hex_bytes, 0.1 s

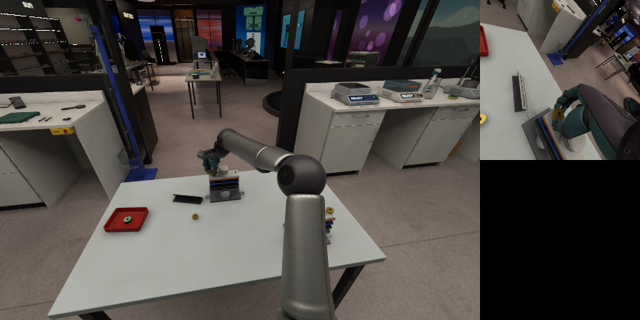R -127 521 698, 0 100 0, -65 0 76, 18, tips 15 31 124, 24 65 125, 6 64 125, -10 40 64, -21 39 58. Base. Camera 673, 0 54 84, 100 0 0

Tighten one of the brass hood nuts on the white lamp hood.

8008008007F37F3A5AF928008008008008008008008008008008017EE7FF8077EE800800800
